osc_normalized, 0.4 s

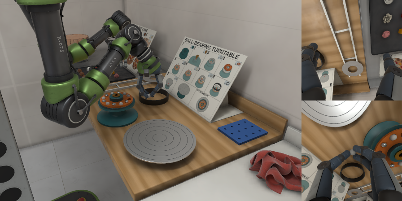R 427 -133 123, 1 -1 -100, -81 59 -1, 5, tips 0 -12 144, 12 11 146, -12 9 146. L 533 281 131, 0 -1 -100, 42 91 -1, 126, tips 0 86 139, 12 -85 140, -12 -85 140. Base. Camera -58 -837 522, 51 73 -45, 82 -57 0

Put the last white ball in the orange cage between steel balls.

[-0.235, 0.315, -0.035, -0.003, -0.001, -0.027, 1.00, 0.000, 0.000, 0.000, 0.000, 0.000, 0.000, 0.000, 0.000, 0.000, 0.000, 0.002, -0.001, 0.000, 0.000, 0.000, -1.00, 0.000, 0.000, 0.000, 0.000, 0.000, 0.000, 0.000, 0.000, 0.000, 0.000, 0.000, 0.000]
